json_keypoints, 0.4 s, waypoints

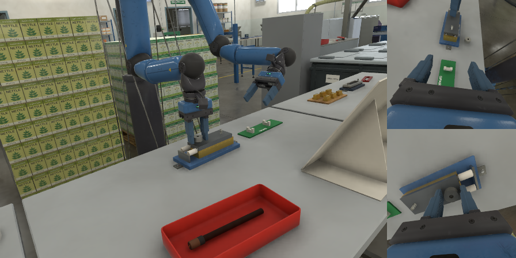R 322 -330 71, 0 0 -100, -62 -79 0, 39. L 445 -60 129, -36 -73 -59, -90 44 0, 80. Base. Camera 667 -1016 390, -43 83 -35, 90 43 -8
{"right": {"points": [322.3, -329.9, 190.8, 340.7, -307.0, 70.8, 304.3, -353.4, 70.8]}, "left": {"points": [487.9, 27.0, 198.8, 400.1, -38.4, 128.8, 489.7, -82.1, 128.4]}, "base": [0.0, 0.0, 0.000]}

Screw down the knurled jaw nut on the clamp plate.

{"right": {"points": [322.5, -330.0, 190.9, 334.6, -314.1, 70.9, 310.9, -346.4, 70.9]}, "base": [0.1, 0.0, 0.000]}
